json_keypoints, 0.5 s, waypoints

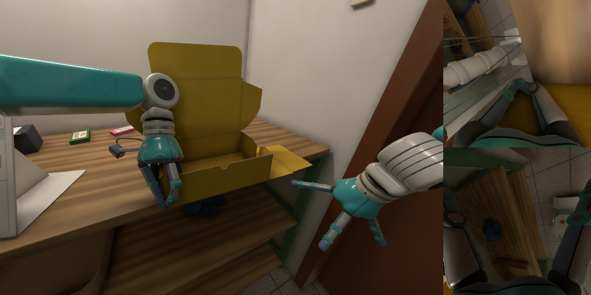R 336 -358 779, 35 4 -94, -54 82 -17, 126, tips 0 -104 101, 103 0 101, 0 103 101, -104 0 101. L 399 29 872, -51 6 -86, 73 55 -40, 16, tips 0 6 125, 2 0 126, 0 -23 119, -17 0 125. Base. Head -16 28. Camera 162 -24 1102, 85 -24 -46, -27 -96 0
{"right": {"points": [294.0, -362.5, 891.3, 375.4, -418.4, 791.4, 296.5, -298.0, 766.5], "thumb": [0.0, -103.6, 100.8], "index": [103.4, 0.0, 101.0], "middle": [0.0, 103.4, 101.1], "ring": [-103.6, 0.0, 100.8]}, "left": {"points": [459.5, 22.0, 975.2, 411.7, 38.9, 864.9, 385.5, 19.0, 879.1], "thumb": [0.0, 6.1, 125.5], "index": [1.8, 0.0, 126.2], "middle": [0.0, -23.1, 118.6], "ring": [-17.3, 0.0, 125.1]}, "base": [0.0, 0.0, 0.000], "head": [-0.276, 0.485]}

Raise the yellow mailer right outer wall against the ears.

{"right": {"points": [331.9, -358.1, 895.1, 413.1, -414.1, 795.1, 334.1, -293.7, 770.3], "thumb": [0.0, -103.5, 101.0], "index": [103.7, 0.0, 100.2], "middle": [0.0, 103.8, 100.2], "ring": [-104.1, 0.0, 100.4]}, "left": {"points": [459.9, 20.0, 960.0, 402.6, 35.5, 855.2, 387.6, 23.8, 863.8], "thumb": [0.0, -23.6, 103.5], "index": [-36.3, 0.0, 93.9], "middle": [0.0, -21.3, 118.3], "ring": [-13.2, 0.0, 124.0]}, "head": [-0.287, 0.482]}
